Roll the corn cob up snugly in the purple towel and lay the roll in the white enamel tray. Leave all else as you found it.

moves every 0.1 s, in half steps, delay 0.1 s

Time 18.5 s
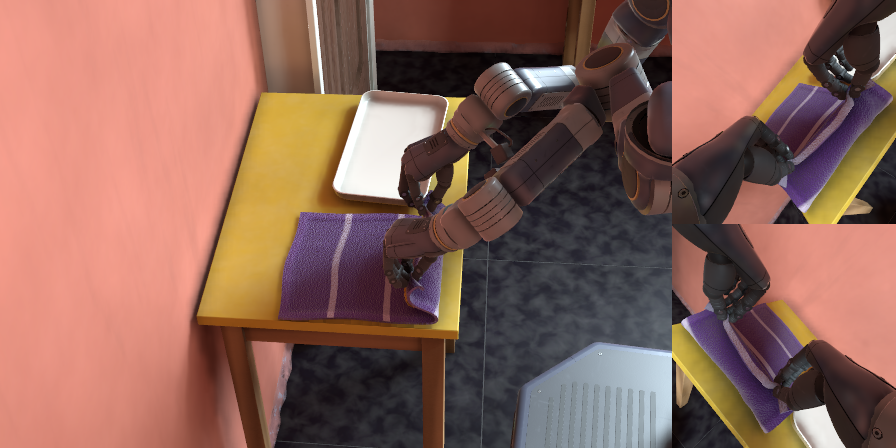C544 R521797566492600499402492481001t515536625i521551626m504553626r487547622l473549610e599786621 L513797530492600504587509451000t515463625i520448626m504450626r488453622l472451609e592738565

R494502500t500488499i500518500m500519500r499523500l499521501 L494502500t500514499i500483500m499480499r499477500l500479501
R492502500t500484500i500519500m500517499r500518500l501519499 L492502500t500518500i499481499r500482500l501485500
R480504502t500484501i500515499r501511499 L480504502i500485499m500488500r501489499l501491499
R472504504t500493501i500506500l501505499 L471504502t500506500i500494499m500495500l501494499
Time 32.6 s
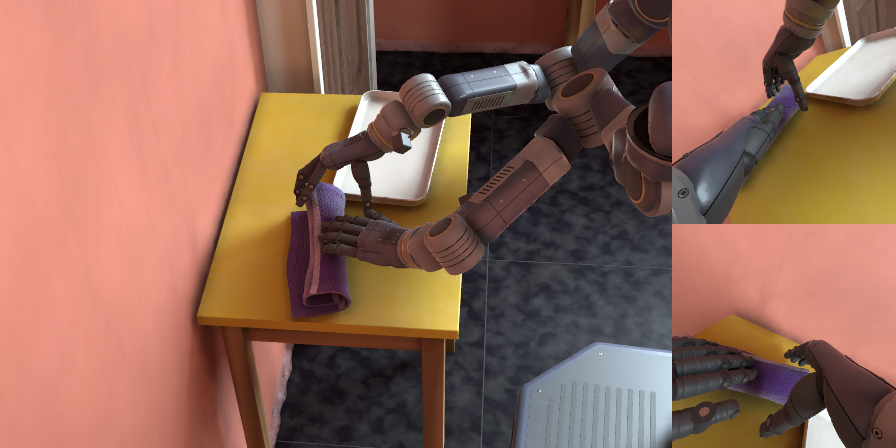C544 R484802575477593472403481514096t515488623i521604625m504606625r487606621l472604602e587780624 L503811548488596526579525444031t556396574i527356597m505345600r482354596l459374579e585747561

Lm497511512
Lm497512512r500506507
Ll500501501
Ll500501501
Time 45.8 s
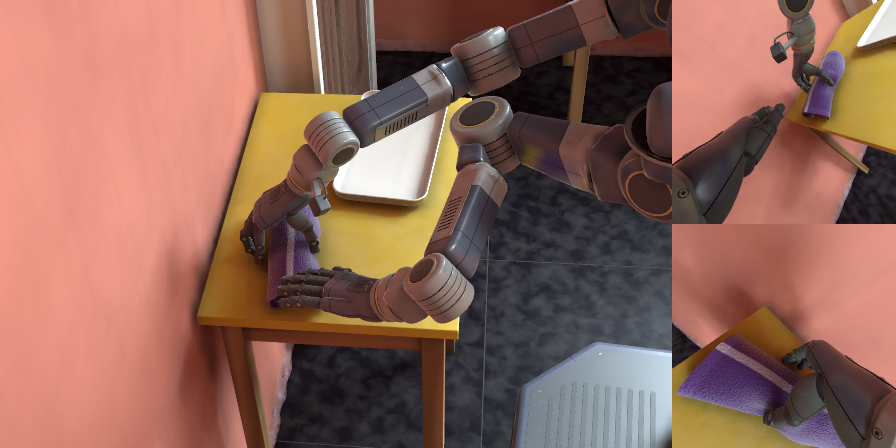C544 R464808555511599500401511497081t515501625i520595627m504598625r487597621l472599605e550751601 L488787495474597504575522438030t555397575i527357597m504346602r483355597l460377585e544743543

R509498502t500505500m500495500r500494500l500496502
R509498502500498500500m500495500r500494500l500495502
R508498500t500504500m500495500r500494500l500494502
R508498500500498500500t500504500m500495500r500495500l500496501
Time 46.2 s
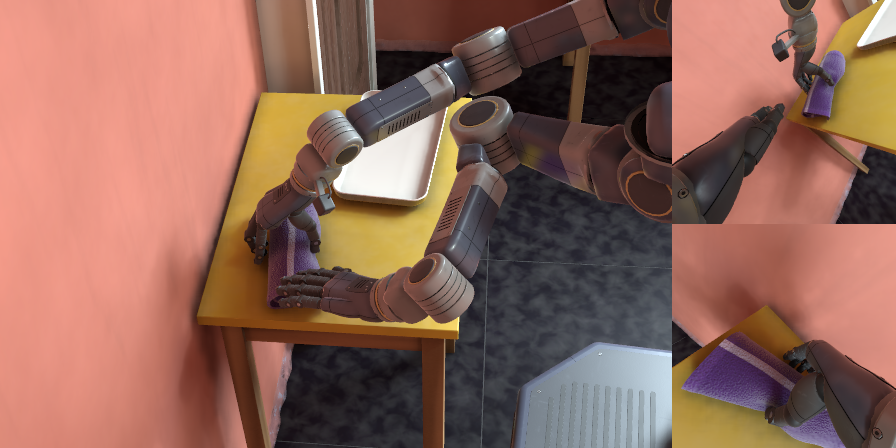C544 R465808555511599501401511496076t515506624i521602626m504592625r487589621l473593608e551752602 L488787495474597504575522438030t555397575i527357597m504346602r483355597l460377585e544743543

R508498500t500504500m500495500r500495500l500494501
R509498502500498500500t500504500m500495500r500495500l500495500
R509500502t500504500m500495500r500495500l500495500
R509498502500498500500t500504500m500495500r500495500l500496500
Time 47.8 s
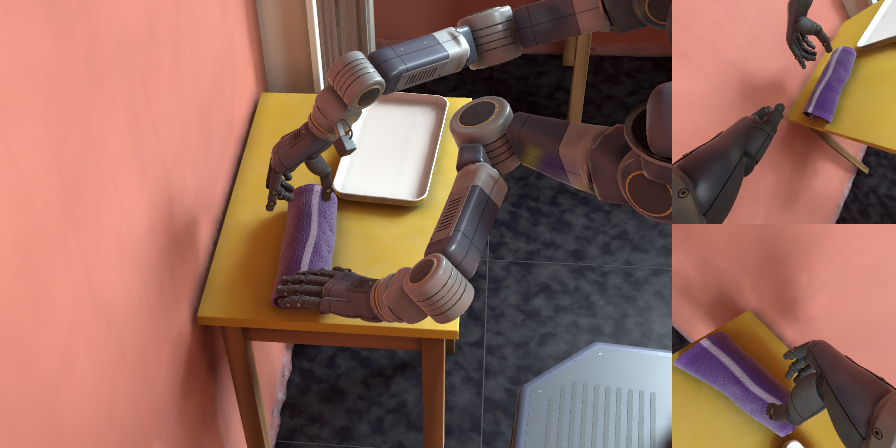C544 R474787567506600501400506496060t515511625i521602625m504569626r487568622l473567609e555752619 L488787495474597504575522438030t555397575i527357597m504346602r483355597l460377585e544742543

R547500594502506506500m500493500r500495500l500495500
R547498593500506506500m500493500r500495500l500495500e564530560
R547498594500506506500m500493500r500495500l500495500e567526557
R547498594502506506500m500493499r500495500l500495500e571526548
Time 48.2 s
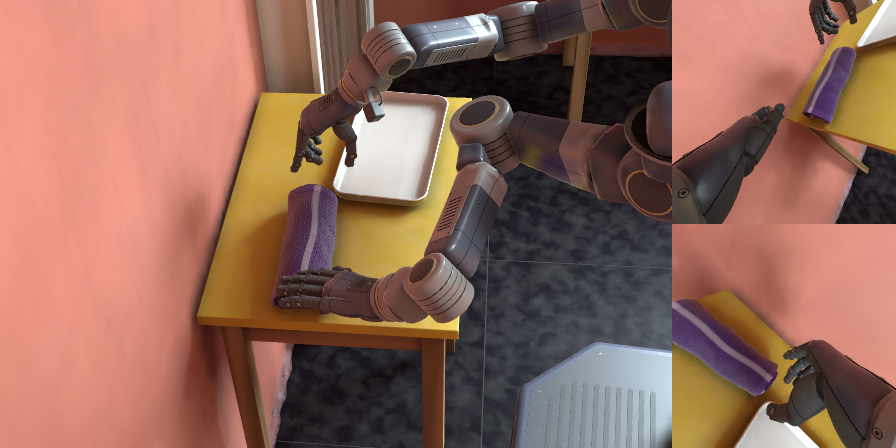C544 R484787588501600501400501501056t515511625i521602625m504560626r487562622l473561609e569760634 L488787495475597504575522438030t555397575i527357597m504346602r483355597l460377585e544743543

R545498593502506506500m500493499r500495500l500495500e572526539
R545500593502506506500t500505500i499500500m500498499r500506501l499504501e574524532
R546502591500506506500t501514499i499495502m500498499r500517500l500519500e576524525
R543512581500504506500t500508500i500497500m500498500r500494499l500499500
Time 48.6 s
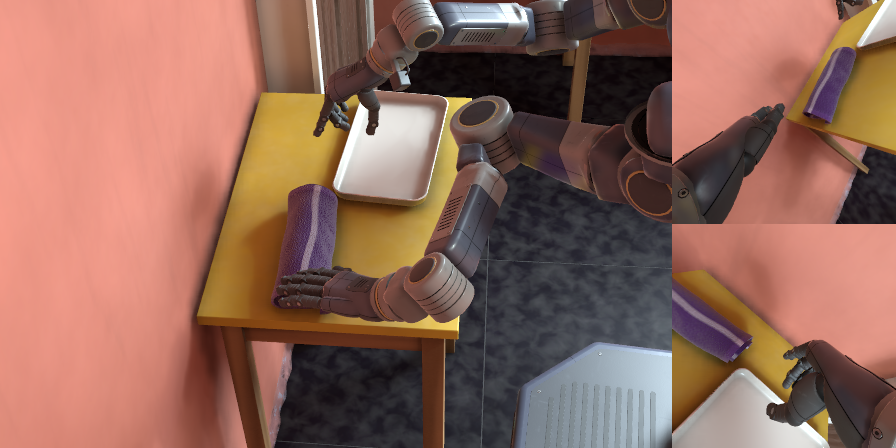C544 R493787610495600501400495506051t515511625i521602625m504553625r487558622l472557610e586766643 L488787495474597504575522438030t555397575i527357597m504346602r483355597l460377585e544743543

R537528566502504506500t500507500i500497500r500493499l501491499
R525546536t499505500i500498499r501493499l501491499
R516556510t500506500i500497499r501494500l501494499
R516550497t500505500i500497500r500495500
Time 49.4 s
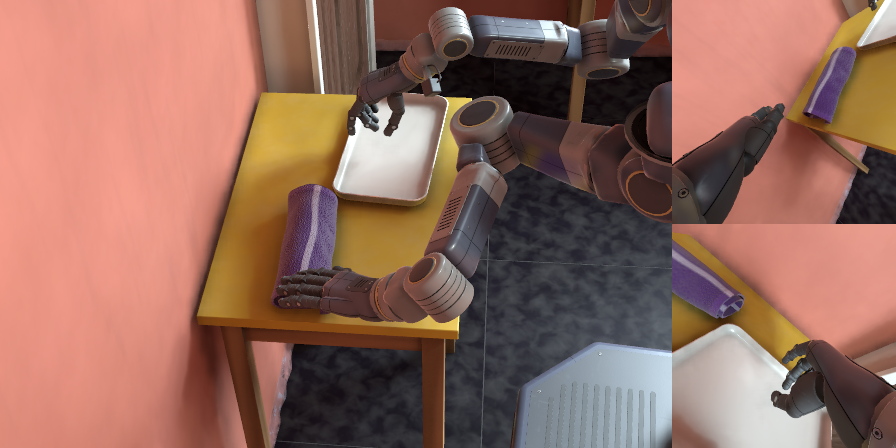C544 R505802623491600502401491509027t515529624i521591625m504551625r488552622l473553609e607778640 L488787495474597504575522438030t555397575i527357597m504346602r483355597l460377585e544743543

R525516493t500505500i500495500
R525512493t500505500i500495500
R523508493t500505500i500495500
R513502496t500505500i500495500
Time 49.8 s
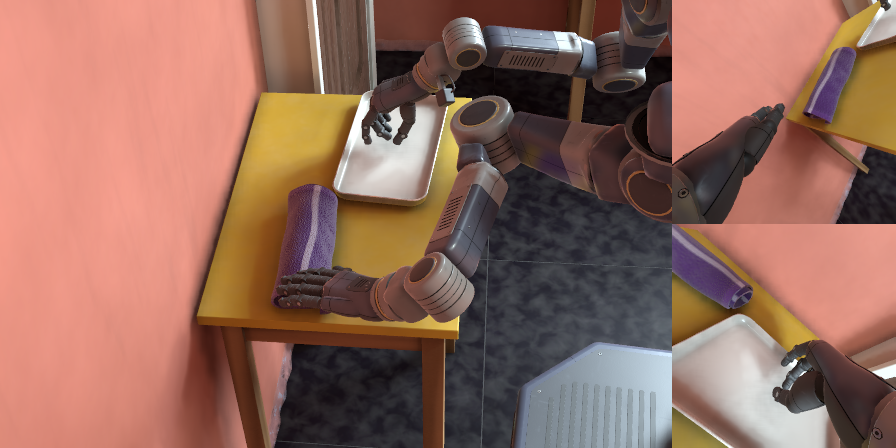C544 R511806622491600502401491509018t515535625i521586625m504551625r488551622l473553609e614782635 L488787495474597504575522438030t555397575i527357597m504346602r483355597l460377585e544743543

R506500498t500505500i500495500
Rt500505500i500495500
Ri500495500
Ri500495500
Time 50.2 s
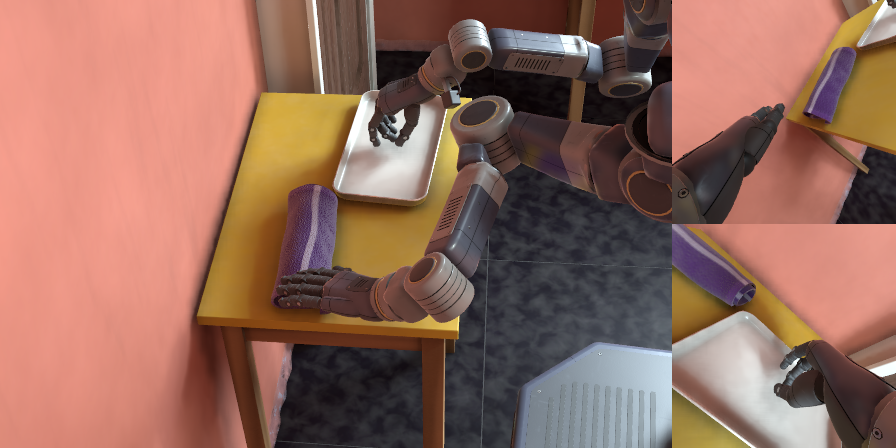C544 R512807621491600502401491509009t515541625i521579625m504551625r488551622l473553609e616782633 L488787495474597504575522438030t555397575i527357597m504346602r483355597l460377585e544743543

Ri500495500
Ri501495500
R499498498i501495500
Ri500495500
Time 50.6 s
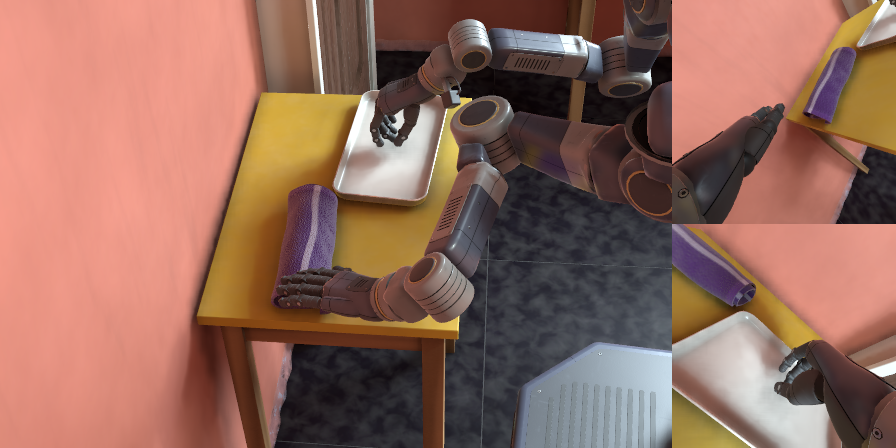C544 R512807621492600502401491509005t516542625i521573625m504551625r488551622l473553609e615782634 L488787495474597504575522438030t555397575i527357597m504346602r483355597l460377585e544743543

Ri500495500
Ri500495500
Ri500495500
R503490495t500488500i500497500m500513500r500510499l500509500
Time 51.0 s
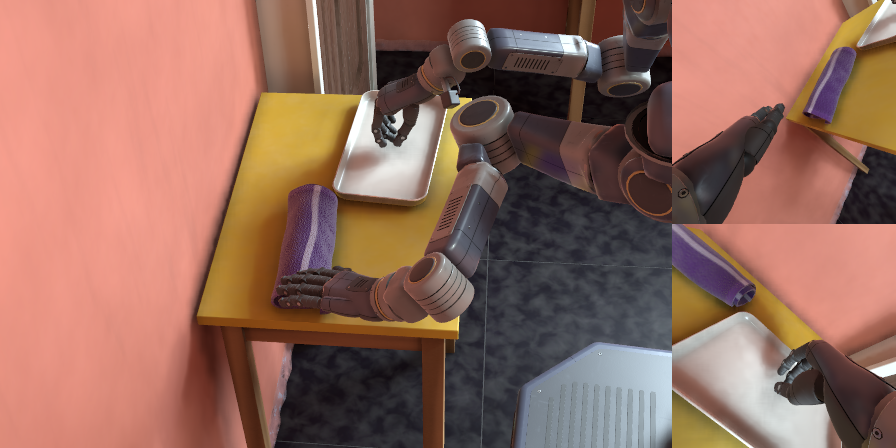C544 R512807621492600502401491509002t515542625i521567625m504551625r488551622l473553609e615782634 L488787495474597504575522438030t555397575i527357597m504346602r483355597l460377585e544743543

R500474487t500479500i500507500m500518500r500522501l499520500
R495454476t500473500i500517500m500526501r500525501l499523501
R491434463t500472499i500523500m500525500r500524500l500529499e448474530
R480430446499500498500t500473499i500525500m500526500r500524500l498527496e426464533
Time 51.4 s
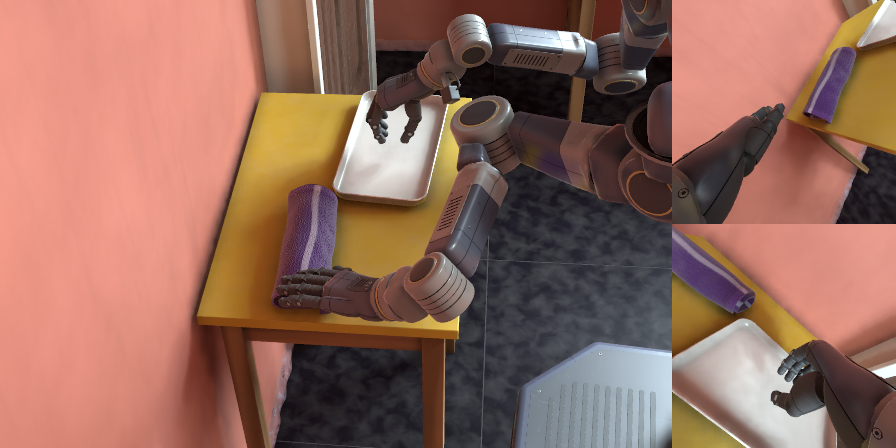C544 R511801619491600502401491509032t515524625i521572626m504569626r488570623l472571610e612781635 L488787495474597504575522438030t555397575i527357597m504346602r483355597l460377585e544743543

R466444429498498494500t500473498i500522499m500528499r500525500l500521494e404460520
R452466416500498492500i500515499r500522499l501514494e392460503
R444484412500498492500m500511499l501508496e394462488
R443494413500498492500i500504499e401464475
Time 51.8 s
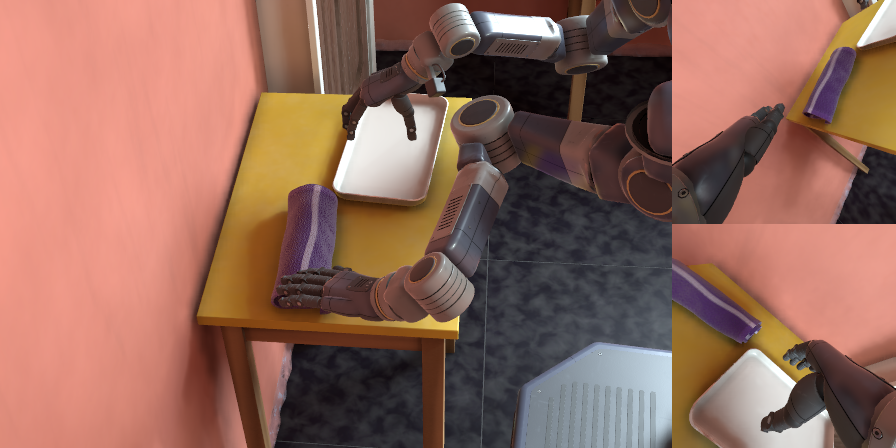C544 R504790604496600502400495508096t515491624i521601625m504603626r487601623l472601604e593773640 L488787495474597504575522438030t555397575i527357597m504346602r483355597l460377585e544743543

R443496413498496492500e406464464
R442496411498496492500e412462456
R442498411498498492500i500501500e417460446
R443498413500498492500e423458438
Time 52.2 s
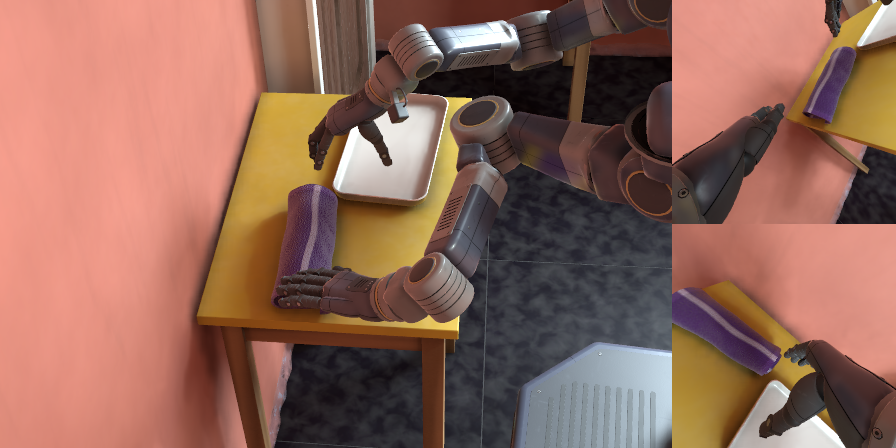C544 R491789585503600500400503506096t515488623i521605624m504606625r487607622l472605602e572764632 L488787495474597504575522438030t555397575i527357597m504346602r483355597l460377585e544743543

R443498413500498494500e429458431
R447504414498498494500e441460428
R456514415499498496500
R468518428499498498500
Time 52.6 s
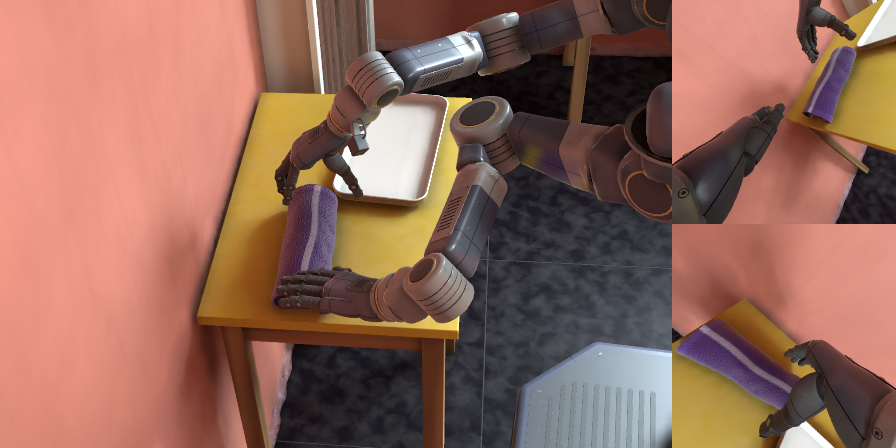C544 R479789566509600500401509505096t515488623i521606624m504606625r487607622l472605602e556755617 L488787495474597504575522438030t555397575i527357597m504346602r483355597l460377585e544743543

R484522448
R494516473
R499508490
hold
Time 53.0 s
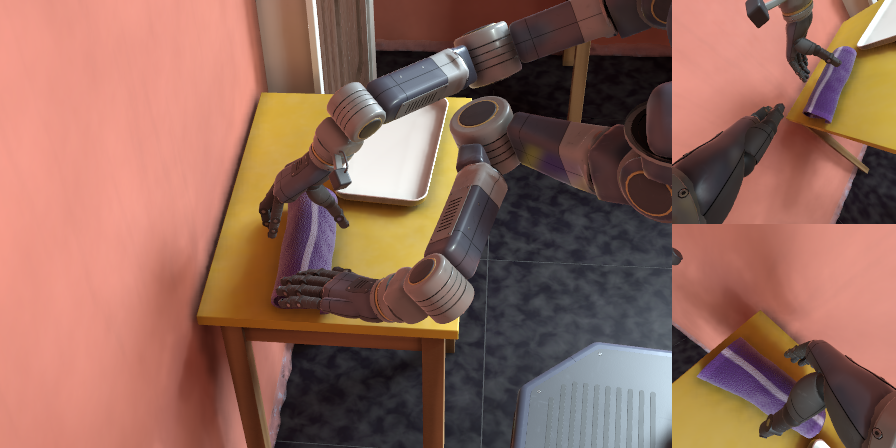C544 R474794554511599500401511504096t515488623i521606624m504606625r487607622l472605602e552752607 L488787495474597504575522438030t555397575i527357597m504346602r483355597l460377585e544742543

hold
hold
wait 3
R503498503
hold
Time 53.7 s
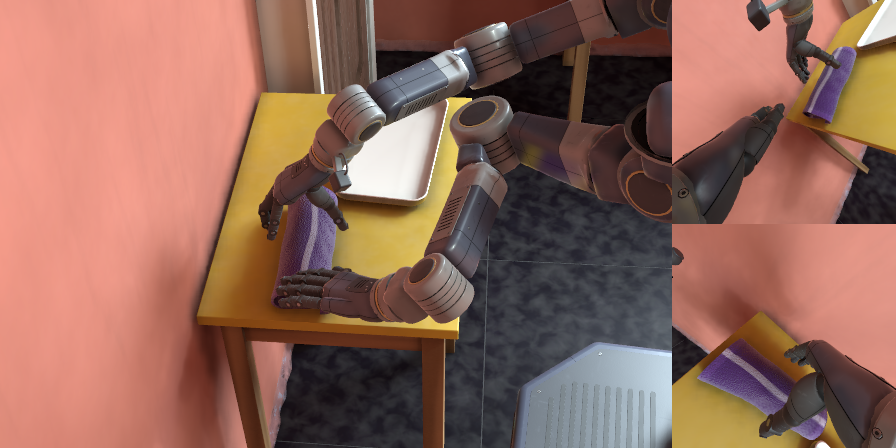C544 R474794554510599500401510504096t515488623i521606624m504606625r487607622l472605602e552752607 L488787495474597504575522438030t555397575i527357597m504346602r483355597l460377585e544742543

hold
hold
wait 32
R502518499500502500500
R502536499500504500500
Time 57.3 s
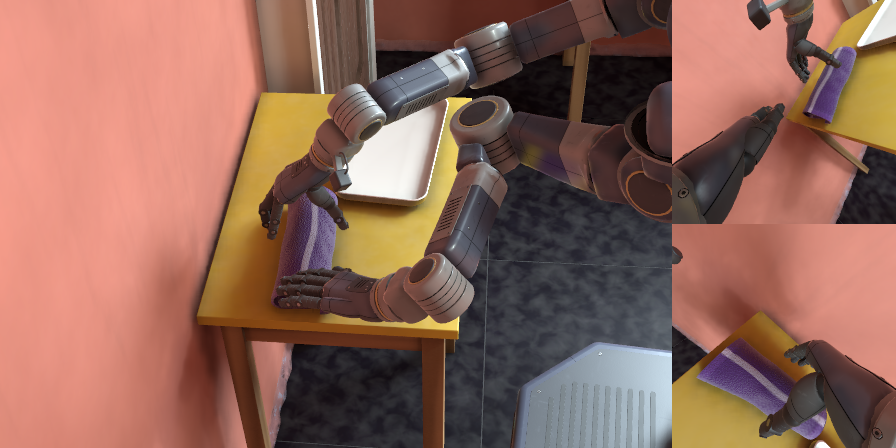C544 R474794554510599500401510504096t515488623i521606624m504606625r487607622l472605602e552752607 L488787495474597504575522438030t555397575i527357597m504346602r483355597l460377585e544742543

R502548499500506500500
R500552500500508500500
R496544501
R494530502
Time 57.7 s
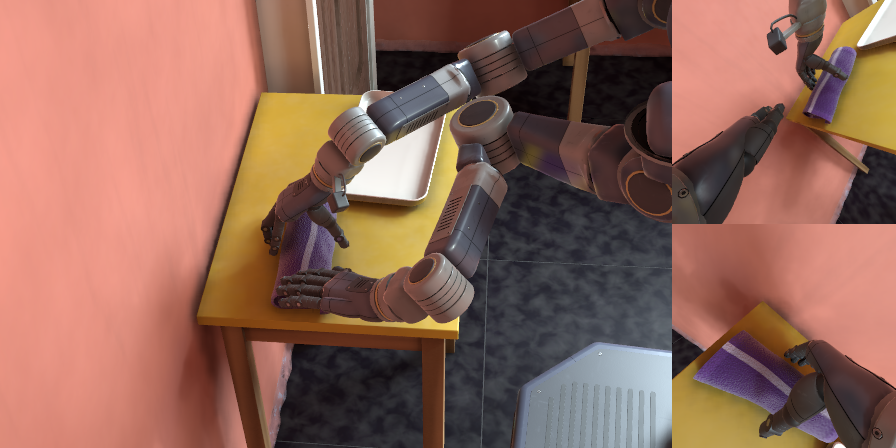C544 R473805554511599500401511508096t515488623i521606624m504606625r487607622l472605602e553756605 L488787495474597504575522438030t555397575i527357597m504346602r483355597l460377585e544742543

R496514501
hold
R502498501
Rt500509501i500496501m500495500r500496500l500497502
Rt500517501i500488501m500487500r500488500l501491505
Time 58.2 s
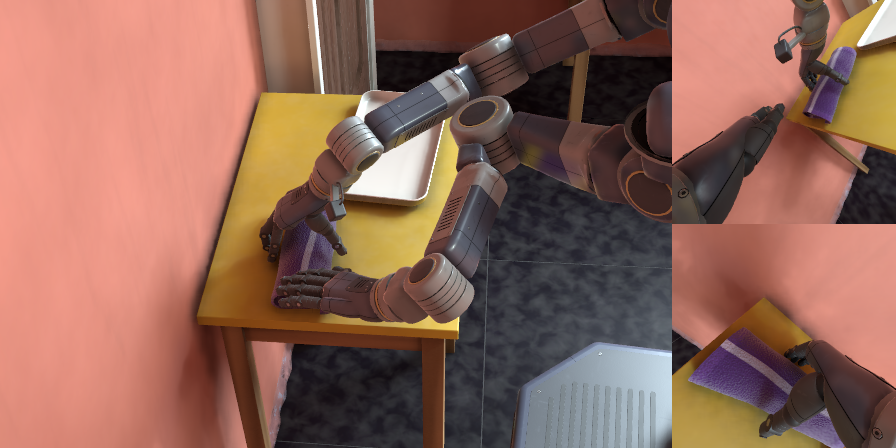C544 R472808554511599499401511509096t515488623i521605624m504606625r487606622l472605602e554757603 L488787495474597504575522438030t555397575i527357597m504346602r483355597l460377585e544742543

Rt499516501i500487501m500487500r500488500
Rt499506500i500489500m500487500r500489500l500491504
Rt500504500i500496500m500495500r500495500l500492503
Ri500496500m500495500r500495500l500498501
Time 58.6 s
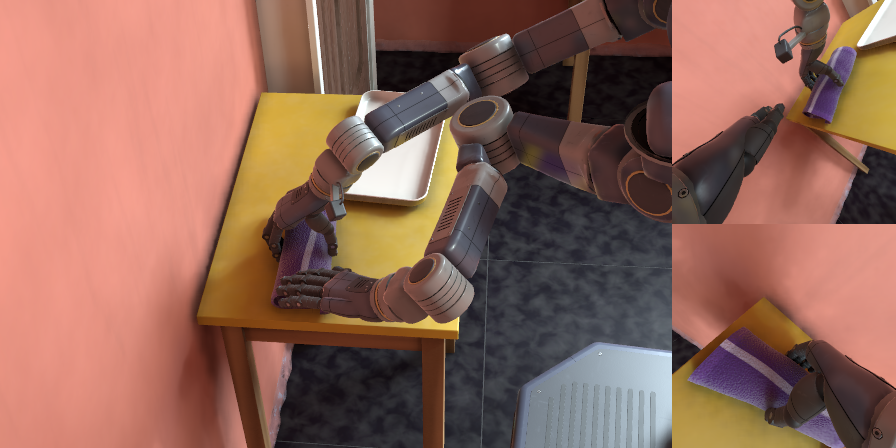C544 R472808554511599499401511509071t515504624i521590626m504590625r488592622l472594607e554757604 L488787495474597504575522438030t555397575i527357597m504346602r483355597l460377585e544742543

Rt500507500i500499500m500499500r500494500l500495501
Rt500515500i500494500m500497500r500494500l500495501
Rt501522498i500490500m500495500r500495500
Rt501523497i499488500m500493500r500496500l500496500
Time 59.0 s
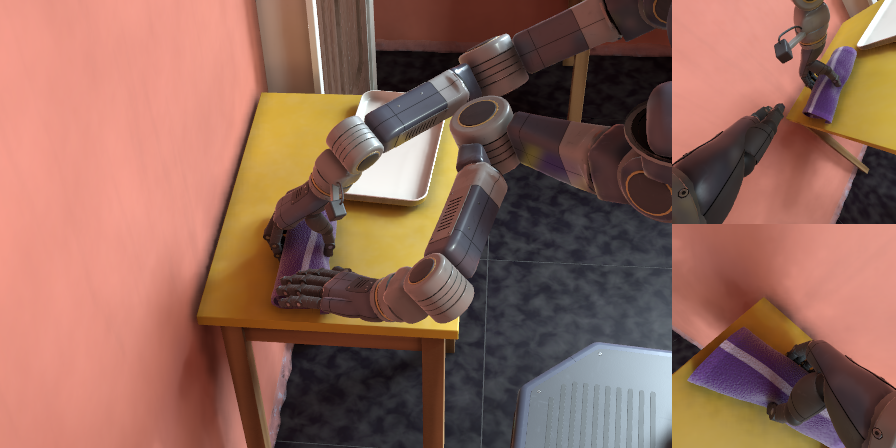C544 R472808554511599499401511509057t515515624i521586626m504587625r488586622l473587609e554757604 L488787495474597504575522438030t555397575i527357597m504346602r483355597l460377585e544742543

R502496499t501520496i499487499m500491499r500494500l500494500
R502480499t501520496m500491499r500493500
R502460499i500487499r500493500l500496500e490482507
R501440502t501521495i500487499m501491499l500497500
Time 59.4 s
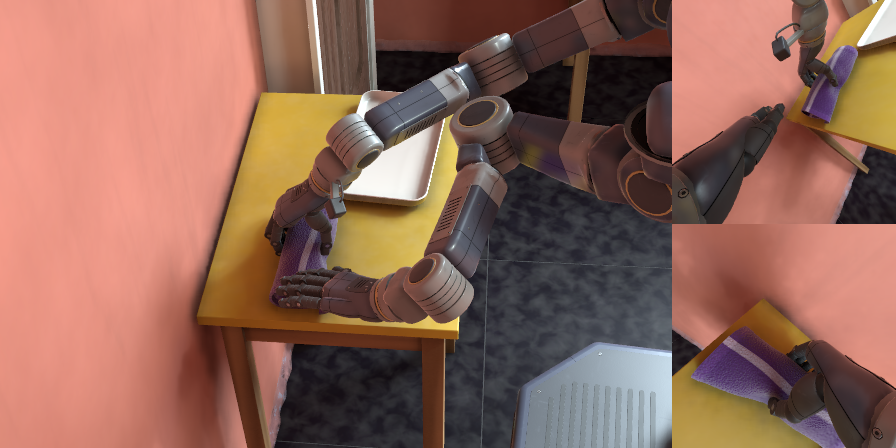C544 R472805554511599499401511509051t516518624i520583626m503583625r487583622l472582609e554756604 L488787495474597504575522438030t555397575i527357597m504346602r483355597l460377585e544742543

R502432501t500522495i500487499r500494499l500497500
R502436501
R502450501i500487499
R502472501t499523495m500492499r501497499l500498500
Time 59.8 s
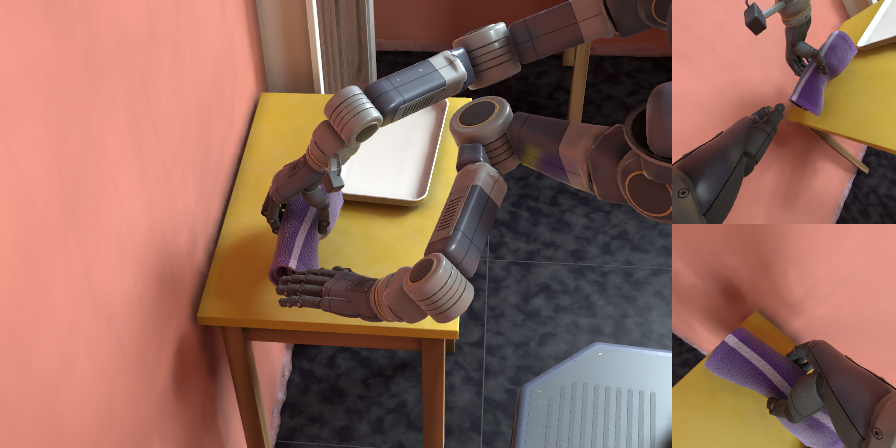C544 R472793554510599499401510509050t518517624i520583626m504582625r487581622l472580609e551752605 L488787495474597504575522438030t555397575i527357597m504346602r483355597l460377585e544743543

R502488499i500487499
hold
Rr500497500
hold
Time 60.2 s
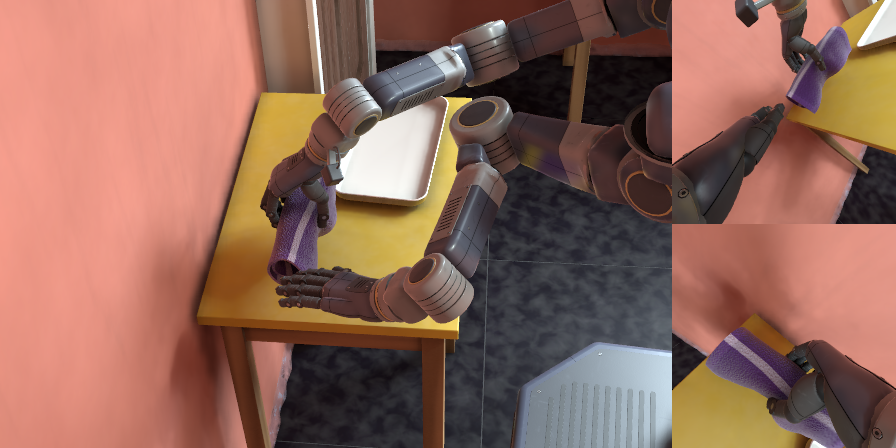C544 R472790554511599499401511509050t518517625i520582626m503582625r488581621l472579609e550750605 L488787495474597504575522438030t555397575i527357597m504346602r483355597l460377585e544743543

hold
Ri500486498
hold
hold
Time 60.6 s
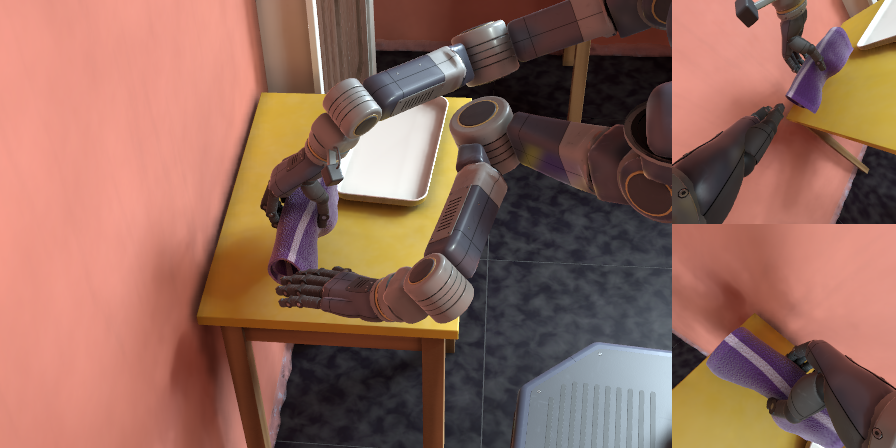C544 R472790554511599499401511509050t518517625i520582625m503582625r487581622l472579609e550750605 L488787495474597504575522438030t555397575i527357597m504346602r483355597l460377585e544743543

Rt499524495m501492499
hold
Rl500498500
hold
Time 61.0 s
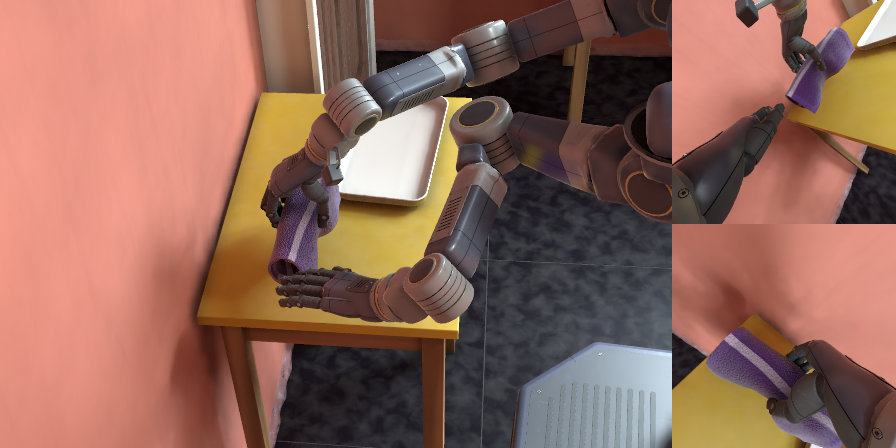C544 R472790554511599499401511509050t518517625i521582625m504581626r487581622l472579609e550750605 L488787495474597504575522438030t555397575i527357597m504346602r483355597l460377585e544743543

hold
hold
R508496519501502502500
R516496539501502504500
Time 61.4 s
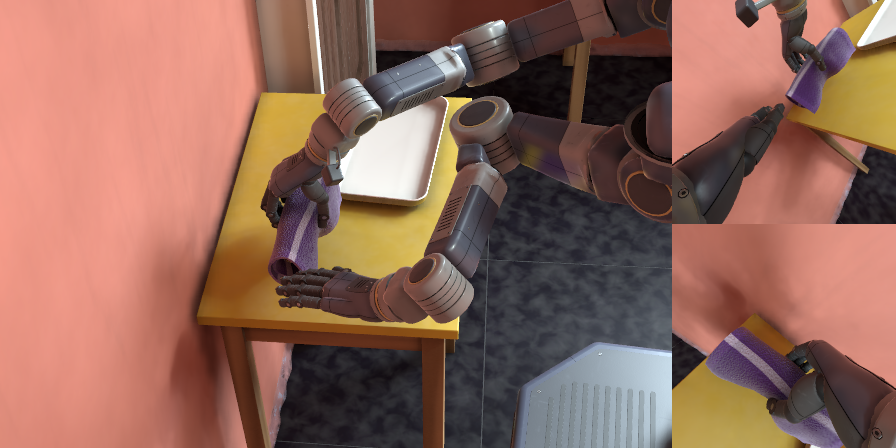C544 R472790554510599499401510509050t518517625i521582625m504581626r487581622l472578609e550750605 L488787495474597504575522438030t555397575i527357597m504346602r483355597l460377585e544743543

R524496566500502506500e526522559
R532494586500502508500e539528574
R536494598502502508500e550532577
R538494599502502508500e555532571
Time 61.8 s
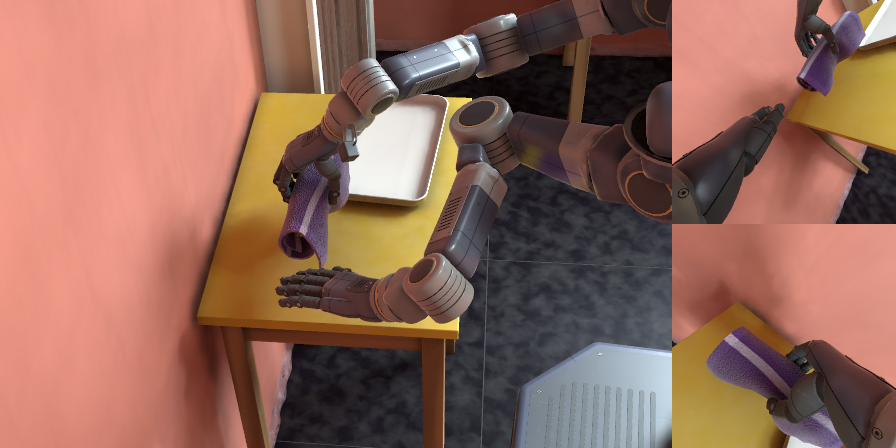C544 R477790570505600500401505511050t518517625i521582625m504581626r487581622l472578609e556756617 L488787495474597504575522438030t555397575i527357597m504346602r483355597l460377585e544742543

R537494602502502508500e562532567
R537494602503502510500m500492498e566530560
R536494600501504510500e568528553
R538494599500504508500e570524546
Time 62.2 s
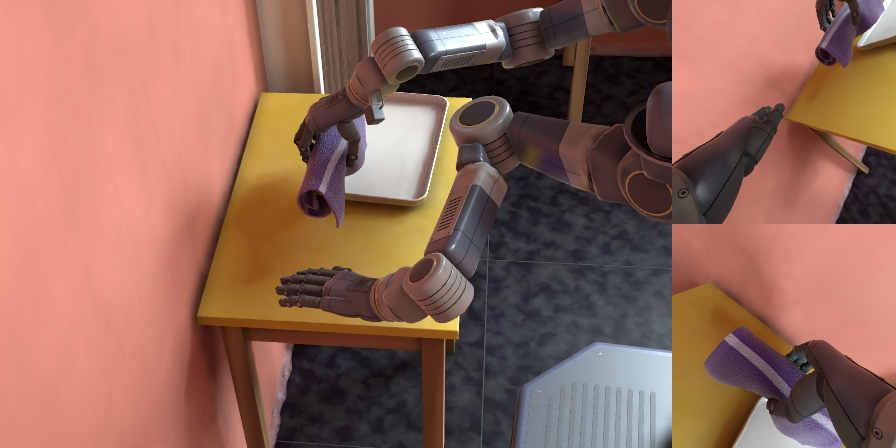C544 R485789592498600501401498512050t518516625i521581625m504581625r487581622l472578609e570763632 L488787495474597504575522438030t555397575i527357597m504346602r483355597l460377585e544743543

R537494602502502508500e572522539
R536494600502502508500e572520533
R536502593502502508500e572522524
R535512583502502508500e569522513
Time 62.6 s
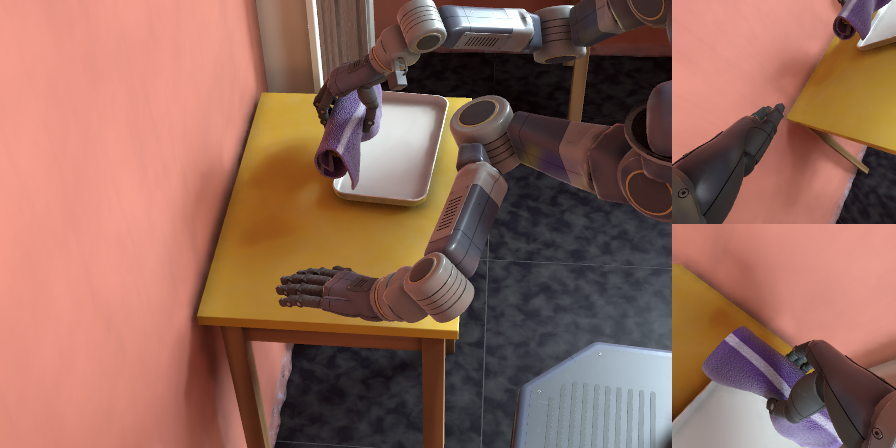C544 R492788615491600502401491515050t518516625i520581625m504581625r487581622l472578609e587769641 L488787495474597504575522438030t555397575i527357597m504346602r483355597l460377585e544742543

R528532552e558526497
R525548520e543528485
R527544498e538528480
R531532493e535526479
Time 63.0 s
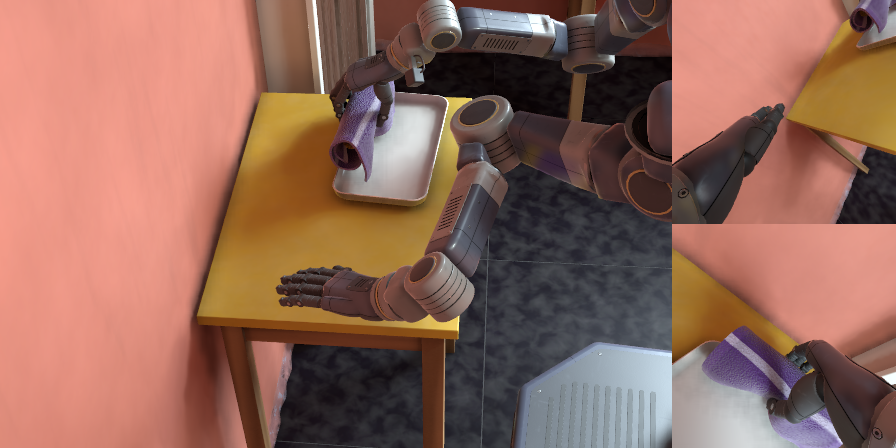C544 R499797624489599502402488515050t518516625i520581625m504581625r487581622l472578609e600775641 L488787495474597504575522438030t555397575i527357597m504346602r483355597l460377585e544742543

R536524489e537524478
R539520490e537522478
R537518491e535520477
R533516490e532518476
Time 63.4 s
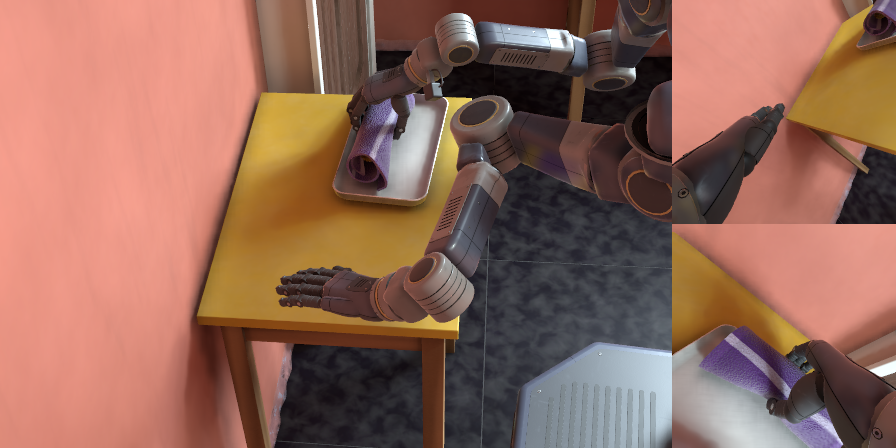C544 R506802623488599503402488515050t518516625i520581625m504581625r487581622l472578609e609780636 L488787495474597504575522438030t555397575i527357597m504346602r483355597l460377585e544743543

R529514491e529516479
R527512494e525512480
R525510494e523512480
R521508494e521510481
